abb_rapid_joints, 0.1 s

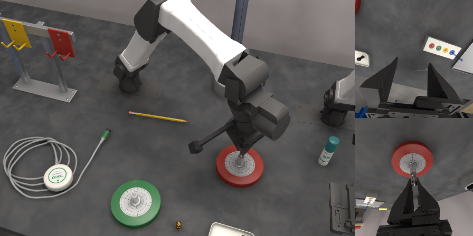R joints 56 32 71 72 70 -77, 285 59 83, -23 26 -94, -73 -68 -1, 14. L joints 0 26 75 80 88 0, 397 295 111, -3 -3 -100, 0 100 -3, 75. Camera 814 34 827, -62 -15 -77, -22 97 -2
T_ROB_R: MoveAbsJ [55.5,31.9,71.3,71.8,70.1,-76.7], vmax, fine, tool0;
T_ROB_R: g_MoveTo 13.7;
T_ROB_L: MoveAbsJ [0.0,25.9,75.2,80.5,88.3,0.2], vmax, fine, tool0;
T_ROB_L: g_MoveTo 75.0;

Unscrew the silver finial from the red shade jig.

T_ROB_R: MoveAbsJ [55.5,30.5,74.5,66.8,71.1,-64.8], vmax, fine, tool0;
T_ROB_R: g_MoveTo 27.7;
